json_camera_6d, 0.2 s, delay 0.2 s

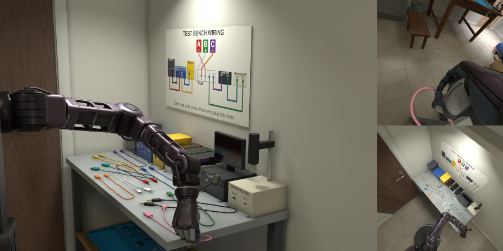R 21 307 1131, 22 92 31, -24 36 -90, 0, tips 15 32 90, 16 44 92, 5 37 54, -8 36 49, -18 35 44. Base. Camera 523, 0 -98 -19
{"arm": {"position": [0.021, 0.307, 1.131], "rotation": [0.946, -0.127, -0.298, -0.235, 0.362, -0.902], "gripper": 0.000, "thumb": [0.015, 0.032, 0.090], "index": [0.016, 0.044, 0.092], "middle": [0.005, 0.037, 0.054], "ring": [-0.008, 0.036, 0.049], "little": [-0.018, 0.035, 0.044]}, "base": [0.000, 0.000, 0.000]}

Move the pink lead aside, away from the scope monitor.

{"arm": {"position": [0.025, 0.315, 1.117], "rotation": [0.946, -0.127, -0.298, -0.236, 0.361, -0.902], "gripper": 0.000, "thumb": [0.016, 0.036, 0.088], "index": [0.017, 0.040, 0.089], "middle": [0.005, 0.037, 0.054], "ring": [-0.008, 0.036, 0.049], "little": [-0.018, 0.035, 0.044]}, "base": [0.000, 0.000, 0.000]}
